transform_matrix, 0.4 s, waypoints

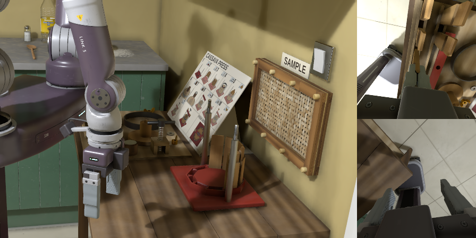R 310 -158 143, 0 0 -100, 0 -100 0, 94. L -63 553 153, 0 0 -100, 86 51 0, 7. Base. Camera 653 -962 624, -23 92 -33, 96 26 7
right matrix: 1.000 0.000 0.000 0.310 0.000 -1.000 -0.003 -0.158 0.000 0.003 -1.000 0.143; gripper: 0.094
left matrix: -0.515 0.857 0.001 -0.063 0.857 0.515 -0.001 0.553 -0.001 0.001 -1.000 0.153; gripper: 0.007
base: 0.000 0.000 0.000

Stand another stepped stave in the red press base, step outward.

right matrix: 1.000 0.000 -0.002 0.310 0.000 -1.000 -0.002 -0.158 -0.002 0.002 -1.000 0.143
left matrix: -0.061 0.998 -0.004 -0.008 0.998 0.061 -0.008 0.551 -0.007 -0.004 -1.000 0.194; gripper: 0.000
base: 0.000 0.000 -0.001
